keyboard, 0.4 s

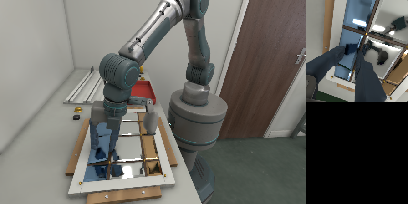R -109 374 378, -15 99 -2, 98 15 15, 34. Base. Camera 405, 4 48 88, 100 -8 0

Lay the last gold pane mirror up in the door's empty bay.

> d5 r3 w1
